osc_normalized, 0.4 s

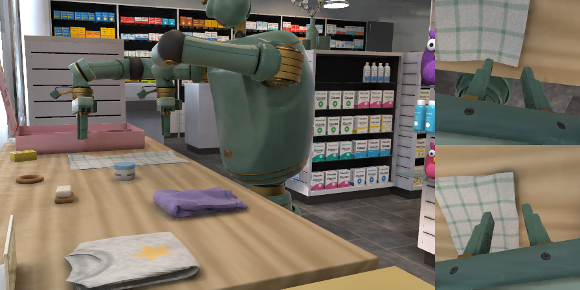R 612 -157 80, 6 17 -98, 8 -98 -17, 40. L 337 -126 81, 1 5 -100, -15 -99 -5, 40. Base. Camera 794 1306 267, -41 -90 -15, -91 41 1

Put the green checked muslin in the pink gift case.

[-0.097, -0.049, 0.143, -0.063, -0.028, 0.427, 0.21, 0.149, 0.253, 0.123, -0.064, -0.002, -0.410, 0.22, 0.000, 0.000, 0.000]
